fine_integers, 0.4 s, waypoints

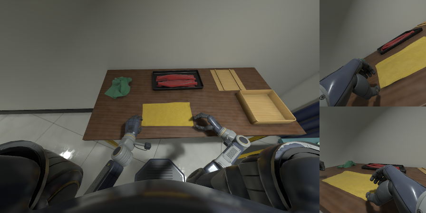R 382 -233 55, 26 77 -59, 86 9 50, 34, tips 15 22 124, 21 72 125, 4 71 125, -13 73 122, -27 74 109. L 366 120 59, 47 -13 -87, -88 -4 -47, 36, tips 15 -22 124, 21 -73 126, 4 -73 125, -13 -73 122, -28 -75 110. Base. Head 0 57. Camera 101 1 674, 54 0 -84, 0 -100 0
38241,-23289,5517,-14985,-21127,-12714,3449,1459,2223,12441,2119,7197,12547,354,7146,12539,-1265,7251,12168,-2712,7399,10935,36634,12024,5939,-20043,19883,-6401,3632,1514,-2153,12412,2120,-7283,12562,398,-7286,12536,-1256,-7279,12179,-2752,-7535,10951,0,0,0,16,9988

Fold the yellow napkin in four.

38986,-23487,7781,-15645,-21907,-10837,3898,1459,2031,12441,2120,7444,12548,354,7340,12539,-1266,7498,12169,-2710,7648,10936,37324,12236,8305,-19439,21833,-5758,4170,1505,-1839,12412,2121,-7531,12562,397,-7533,12537,-1257,-7534,12180,-2753,-7778,10951,0,-4,-3,22,9983
